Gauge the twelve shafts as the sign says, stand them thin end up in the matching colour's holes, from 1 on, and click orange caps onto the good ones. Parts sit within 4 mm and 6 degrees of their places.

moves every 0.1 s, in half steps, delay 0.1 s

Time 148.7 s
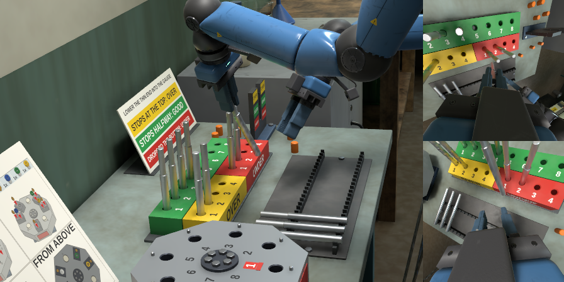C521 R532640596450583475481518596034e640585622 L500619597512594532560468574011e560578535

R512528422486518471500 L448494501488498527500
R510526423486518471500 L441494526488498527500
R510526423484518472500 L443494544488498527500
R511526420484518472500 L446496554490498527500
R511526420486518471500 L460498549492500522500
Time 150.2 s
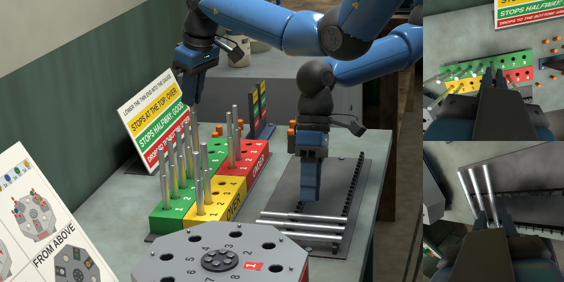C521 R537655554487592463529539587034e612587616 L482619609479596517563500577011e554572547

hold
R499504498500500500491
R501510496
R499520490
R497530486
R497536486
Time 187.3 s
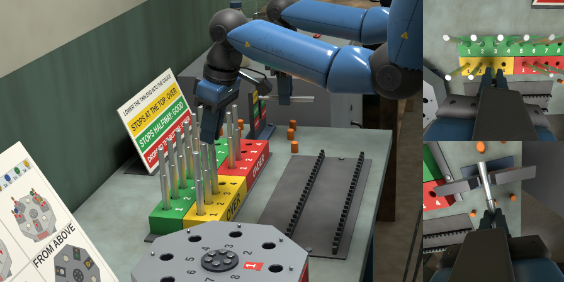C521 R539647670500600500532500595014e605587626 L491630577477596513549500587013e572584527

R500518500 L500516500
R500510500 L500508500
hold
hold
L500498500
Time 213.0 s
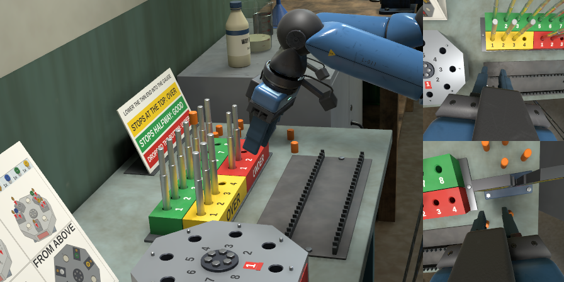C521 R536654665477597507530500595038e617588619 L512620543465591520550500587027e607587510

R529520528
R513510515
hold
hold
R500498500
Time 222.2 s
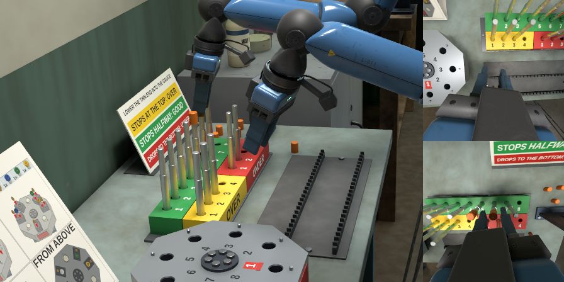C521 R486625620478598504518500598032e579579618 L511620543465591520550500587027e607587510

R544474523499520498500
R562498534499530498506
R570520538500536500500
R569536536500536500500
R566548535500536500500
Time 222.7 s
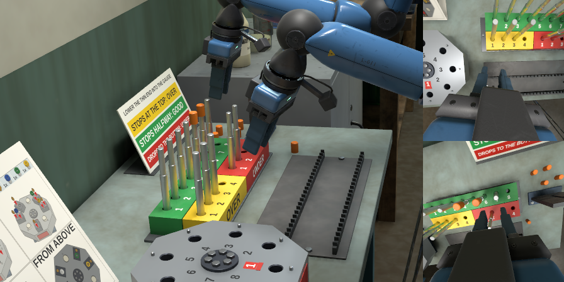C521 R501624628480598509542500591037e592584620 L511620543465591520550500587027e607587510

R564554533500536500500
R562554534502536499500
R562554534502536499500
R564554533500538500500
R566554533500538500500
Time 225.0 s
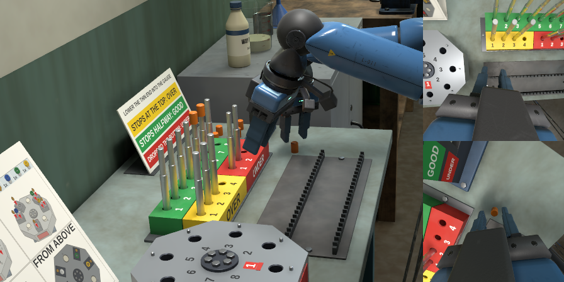C521 R541663648493598521594500534038e621588618 L511620543465591520550500587027e607587510

R500524500
hold
R500502500
hold
R500500500500500500462
hold
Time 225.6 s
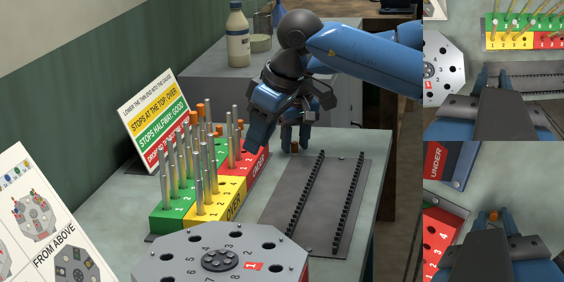C521 R541667648493598521594500534038e620588618 L511620543465591520550500587027e607587510

hold
hold
hold
hold
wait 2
R500494500
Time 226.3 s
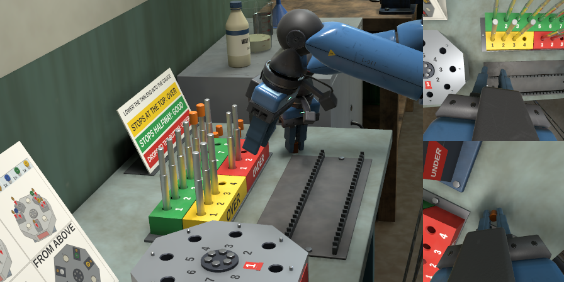C521 R541667648493598521594500534017e620588618 L511620543465591520550500587027e607587510

R500482500
R492466496500498500500
R482448489500492500500
R461438479500486500500
R443434468499478498500
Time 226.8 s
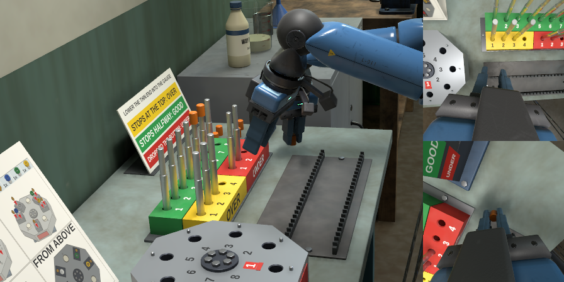C521 R538658647491597521593500538017e619588618 L512620543465591520550500587027e607587510

R430432462499474498500
R423434458498472501500
R423434458498470501500
R425434458500470500500
R425434458500472500500
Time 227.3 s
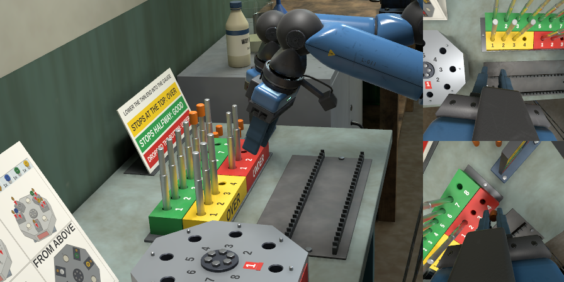C521 R518640636487598517580500560017e604587620 L511620543465591520550500587027e607587510

R425434458500472500500
R424434456500472500500
R424436456500470500500
R427444451498470501500
R432456441498472501500
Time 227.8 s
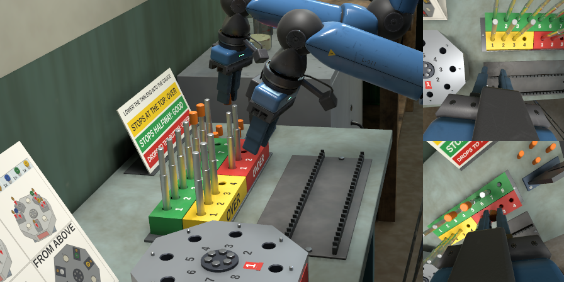C521 R495621622482598513558500582017e583581618 L511620543465591520550500587027e607587510

R437472426500472500500
R444486413500472500500
R450496413500472500500
R457502424498476501500
R471506444499484503500
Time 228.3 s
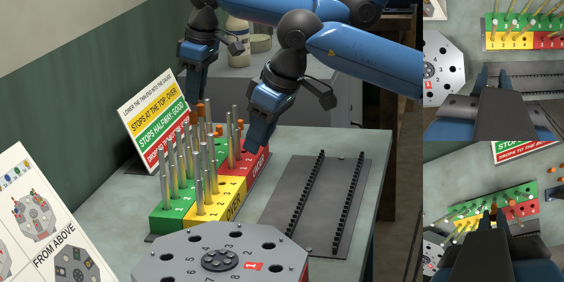C521 R481617603481598508537499593017e569574610 L511620543465591520550500587027e607587510

R487510473501492502500
R495510491
R500508500
R500504500
R500504500
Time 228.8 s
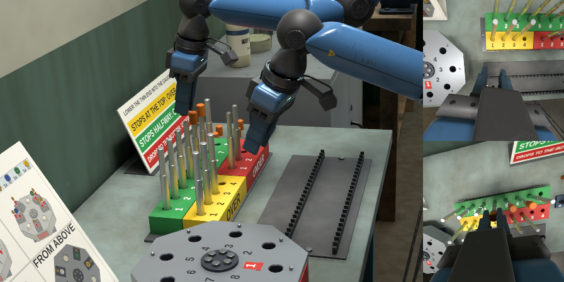C521 R478620597479598507532500595017e568573609 L511620543465591520550500587027e607587510

hold
hold
hold
hold
R503504501
R502508499
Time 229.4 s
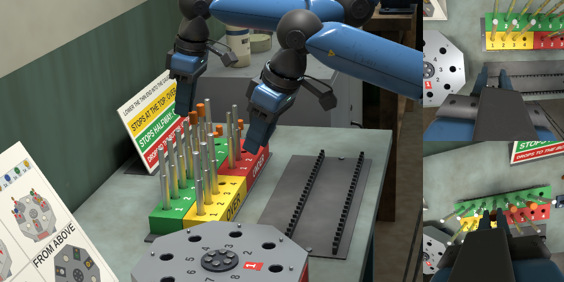C521 R478620597479598507532500595017e568573609 L511620543465591520550500587027e607587510

R502514499
R502520499
R502524499
R502528499
R502530499
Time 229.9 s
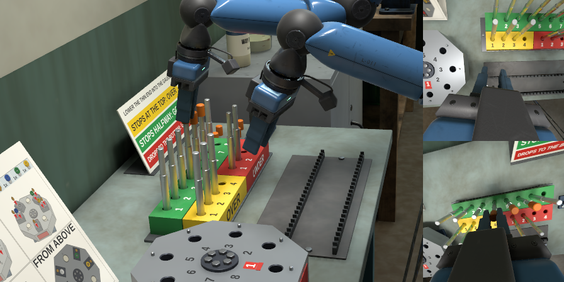C521 R479625597479598507532500595017e569574609 L511620543465591520550500587027e607587510

R500530500
R500528500
R503532501
R504534501
R504532501
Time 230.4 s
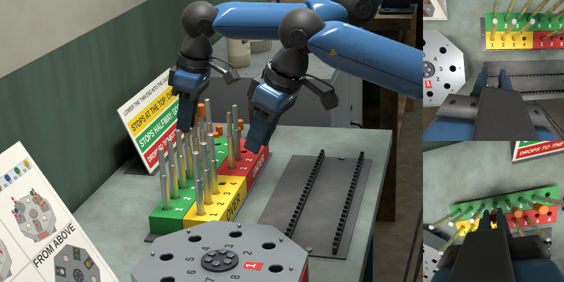C521 R478629597477597508532500595017e569573609 L512619543464591521550500587027e607586510

R503522501
R503508503
R503498501
R503490501
R502488499
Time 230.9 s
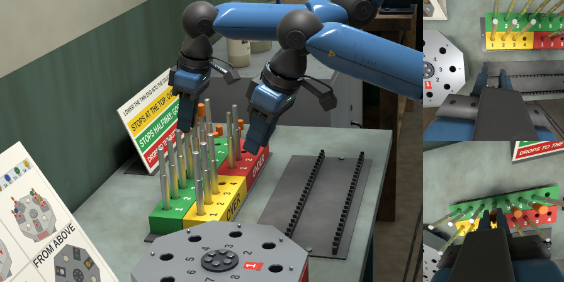C521 R478628597479597507532500595017e569574609 L511620543465591520550500587027e606587510

hold
hold
R502496499
hold
hold
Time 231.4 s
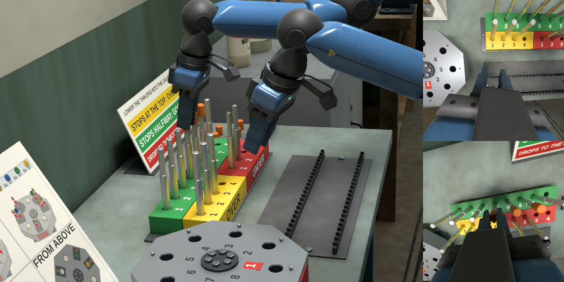C521 R479627597479597507532500595017e569574609 L511620543465591520550500587027e607587510

hold
hold
R503500501
R503504501499500498515
R502506499
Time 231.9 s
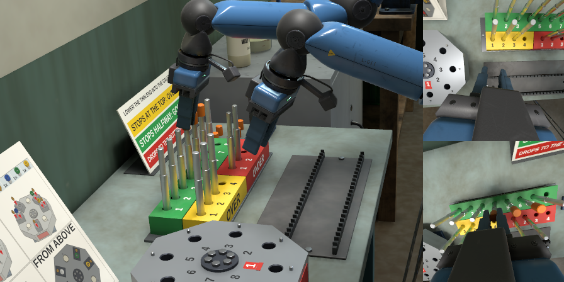C521 R479628597479598507532500595017e569574609 L511620543465591520550500587027e607587510

R502504499
hold
R500498500
R500486500
R501472504
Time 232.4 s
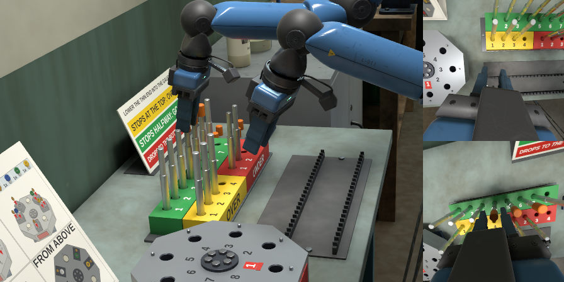C521 R479627597480598507532500595032e569573609 L511620543465591520550500587027e607587510

R503460522501504502500
R509458546501508502500
R515472575501514502500
R518492597501518502506
R520504609503520501500
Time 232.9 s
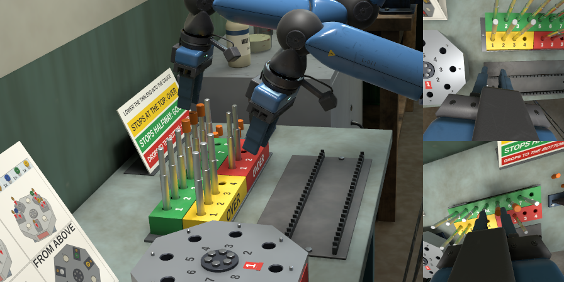C521 R481619612479597509541500591032e572576614 L511620543465591521550500587027e607587510

R520510609503520501500
R518524604503520501500
R516538598503520501500
R517550595501520502500
R517556594501520504500
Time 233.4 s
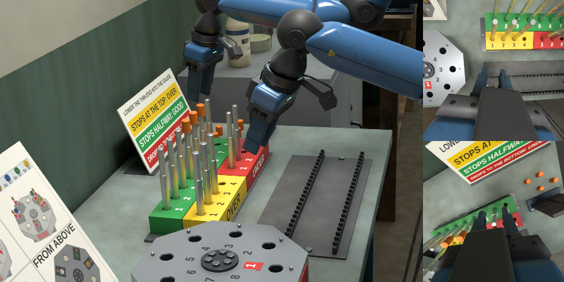C521 R486628641480597515558500582038e577579623 L511620543465591520550500587027e607587510

R516558592503520503500
R519560593503520501500
R517560594503520503500
R517560589503520503500
R515564575503520503500
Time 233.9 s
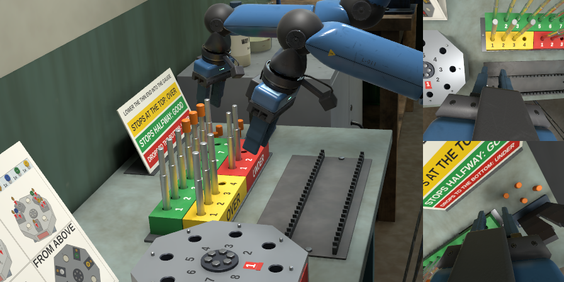C521 R491644666481596520572500569038e578578631 L511620543465591520550500587027e607587510

R509564558503518501500
R505552534501514502500
R503536514501508502500
R501518504
R500504500
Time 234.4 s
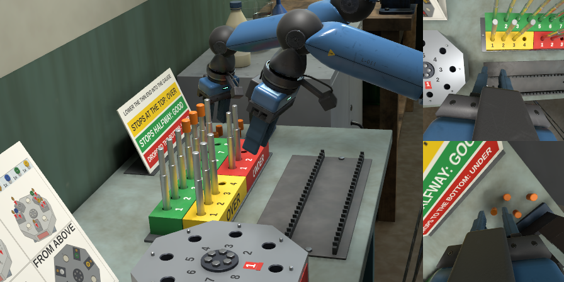C521 R492657675482596523579500561038e574576635 L511620543465591520550500587027e607587510

hold
R500498500500502500500
R500500500
hold
hold
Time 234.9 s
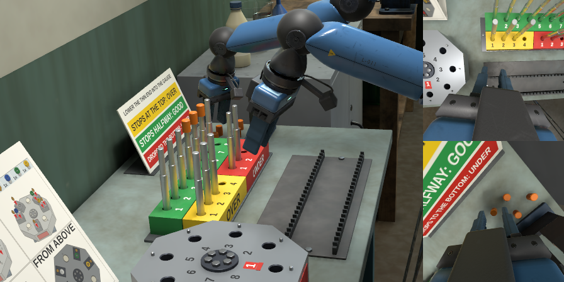C521 R492657675482596523580500560038e574575635 L511620543465591520550500587027e607587510

R500498500
hold
R500504500
R500512500
R500520500
R499530498
R501536497
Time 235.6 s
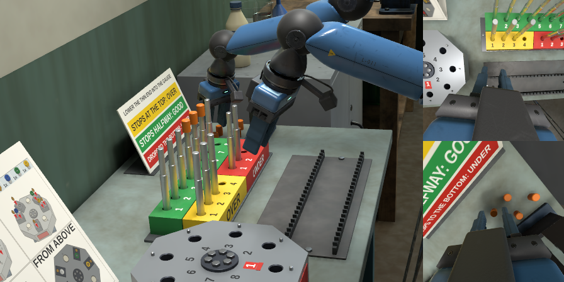C521 R492660675482596523580500560038e572574635 L511620543465591520550500587027e607587510

R501534497
R499522498
R499514498
hold
hold
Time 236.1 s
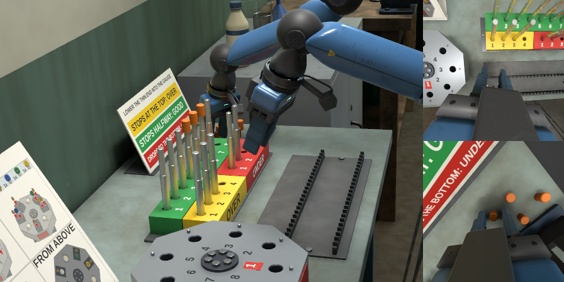C521 R492667674482596523580500560038e568571637 L511620543465591520550500587027e607587510

hold
R500500500500500500462
hold
hold
hold
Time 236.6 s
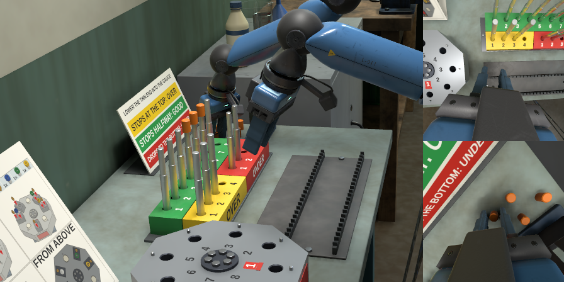C521 R492667674482596523580500560018e568571637 L511620543465591520550500587027e607587510

hold
hold
R502496499
R500488500
R499476498500498500500
R498452488500492500500
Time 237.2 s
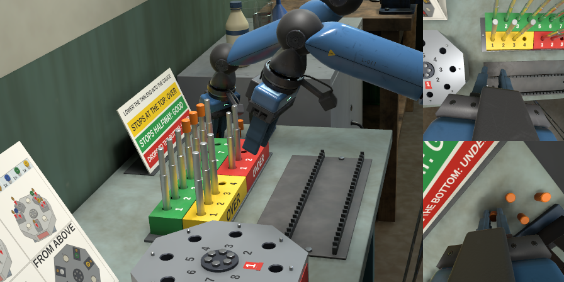C521 R492666674482596523580500560017e570573636 L511620543465591520550500587027e607587510

R499432473500486500500
R499420454502476499500
R497416440500468500500
R496414432500464500500
R495412430500462500500
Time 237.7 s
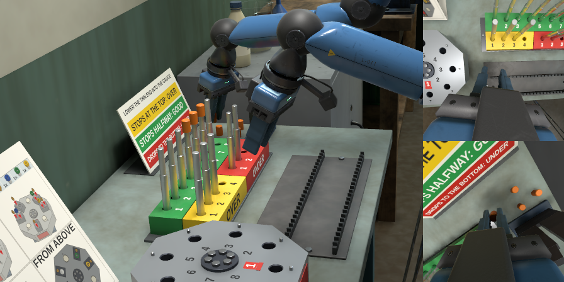C521 R492646663478596519565500576017e582580629 L512620543465591520550500587027e607587510

R495414430500462500500
R493414429500462500500
R494420426499460498500
R495428423499462498500
R494450426500466500500
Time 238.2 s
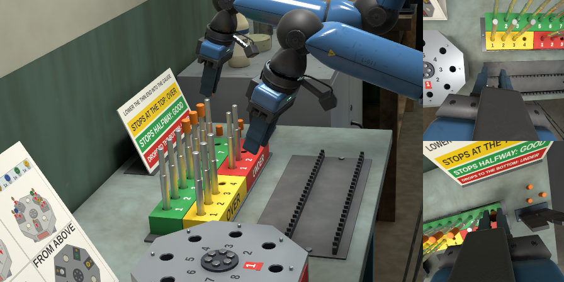C521 R490621641472595509531500595017e584582624 L511620543465591520550500587027e607587510

R495472434500472500500
R497494454497482499500
R499506477498492501500
R498510494
R500508500500500500500
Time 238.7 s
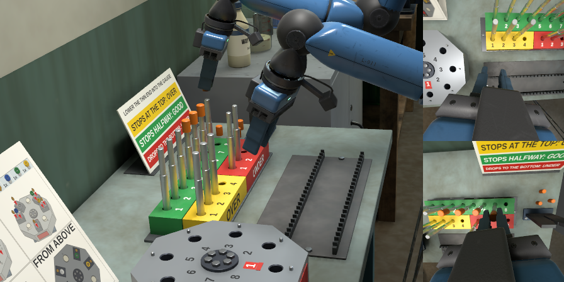C521 R490619631471595505517500599017e584582622 L511620543465591520550500587027e607587510

R500504500
R500502500
hold
hold
hold
R502504499
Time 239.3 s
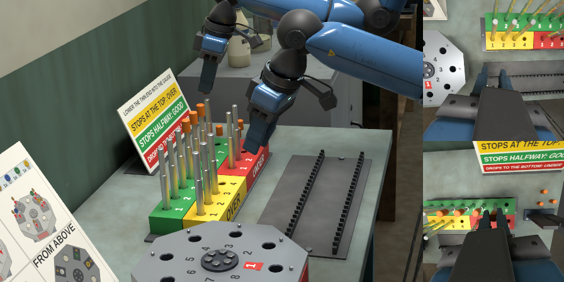C521 R489620631471596505517500599017e584582622 L511620543465591520550500587027e607587510

R502510499
R502516499
R502520499
R500526500
R500528500
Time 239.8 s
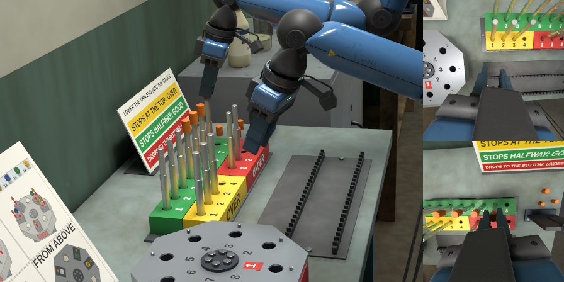C521 R490624631471596505517500599017e585582621 L511620543465591520550500587027e607587510

R502530499
R500532500
R500530500
R503532501
R504534501
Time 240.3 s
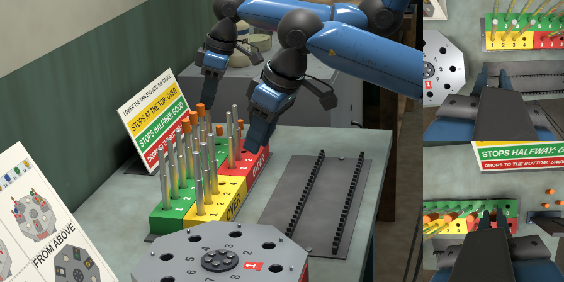C521 R489629631470595505517500599017e586582621 L512620543465591521550500587027e607586510

R503532501
R503522501
R503510501
R500500500
R502490499
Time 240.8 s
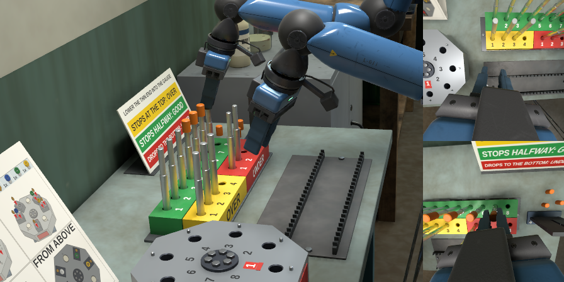C521 R490629631470595505517500599017e586582621 L512620543465591520550500587027e607587510

R502488499
hold
hold
R502496499
hold
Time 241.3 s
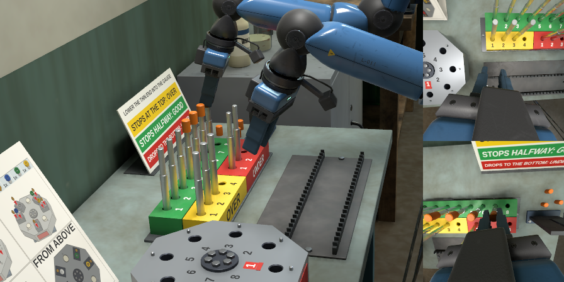C521 R490628631471595505517500599017e586582621 L511620543465591520550500587027e607587510

hold
hold
hold
R502500499
R502504499500500500515
R502506499
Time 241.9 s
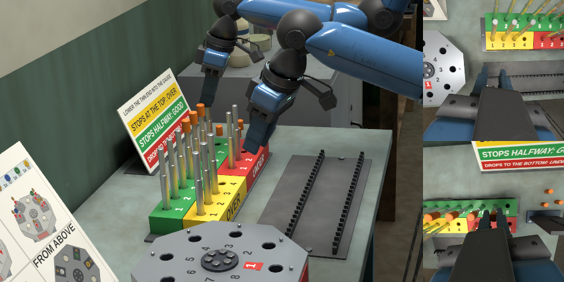C521 R490628631470595505517500599017e586582621 L511620543465591520550500587027e607587510

R502506499
hold
R500498500
R500490500
R501480502
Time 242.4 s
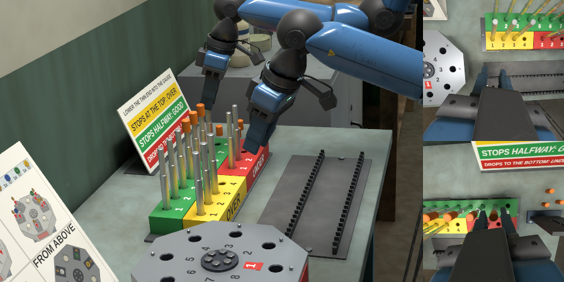C521 R490628631471595505517500599032e586582621 L511620543465591520550500587027e607587510

R501464510500504500500
R503456520500512500500
R503468539500522500500
R504488556499530498506
R505498566499534498500
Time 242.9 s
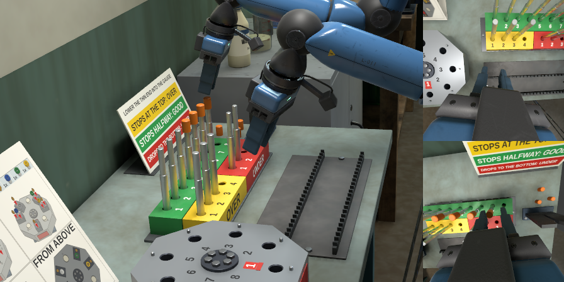C521 R490620637471595508529500596032e584582623 L511620543465591520550500587027e607587510

R506500570500536500500
R506502570500536500500
R506504570502536499500
R508502567502536499500
R508500567500536500500
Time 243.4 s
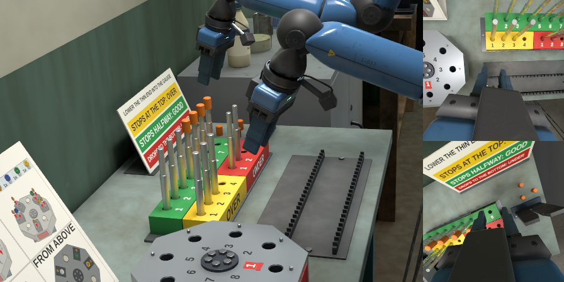C521 R492621656477596517559500581038e581580628 L511620543465591520550500587027e607587510

R506502570501538502500
R506504568500538500500
R508502567502536499500
R508500567502536499500
R507500565500534500500
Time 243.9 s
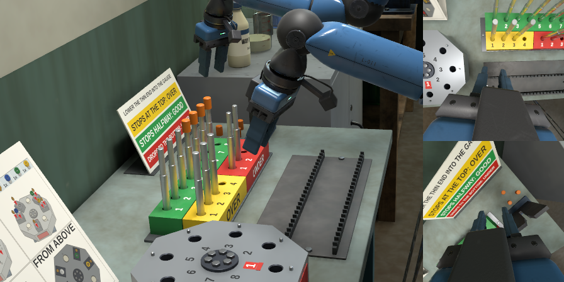C521 R494622675484596525584500555038e577577634 L511620543465591520550500587027e607587510

R507502559500532500500
R506502542500524500500
R504500526500514500500
R502498512502506499500
hold
